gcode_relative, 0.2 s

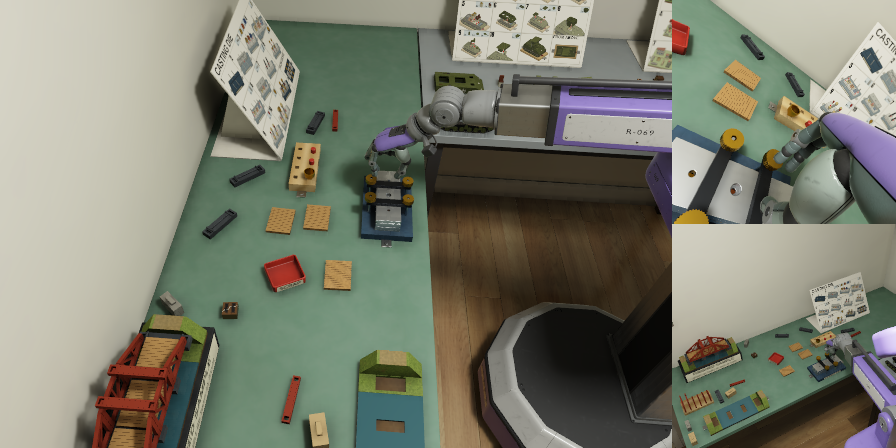R 690 -141 100, -2 0 -100, 98 -22 -2, 37, tips 15 22 122, 23 73 123, 6 73 123, -8 31 78, -19 32 70. Base. Camera 758 807 975, 3 -66 -75, -100 -7 2

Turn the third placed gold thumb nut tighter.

G91 G1 X8.8 Y-0.1 Z-1.0 A-0.1 B-0.2 C21.5 S36.7
